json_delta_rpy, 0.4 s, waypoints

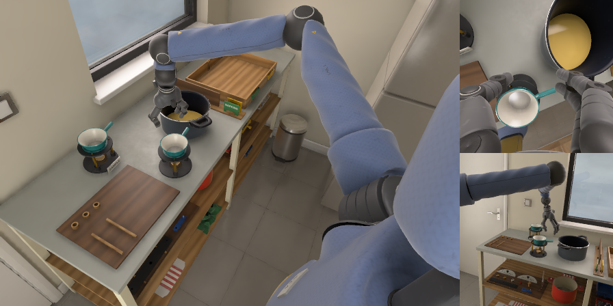R 885 -449 1063, 20 -17 -97, -24 -96 12, 83, tips 0 -57 176, 15 48 178, -15 50 178. Base. Camera 178 181 1825, 36 -59 -72, -80 -59 8

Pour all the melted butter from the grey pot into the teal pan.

{"arm": {"position": {"x": 67.3, "y": -49.6, "z": -13.6}, "rotation": {"roll": -2.6, "pitch": 10.5, "yaw": 8.5}, "grip": 0.33, "thumb": {"thumb_x": 0.0, "thumb_y": 17.3, "thumb_z": 0.0}, "index": {"index_x": 0.0, "index_y": -15.6, "index_z": 0.0}, "middle": {"middle_x": 0.0, "middle_y": -18.9, "middle_z": 0.1}}, "base": {"forward": -0.1, "left": 0.0, "turn_left": 0.0}}
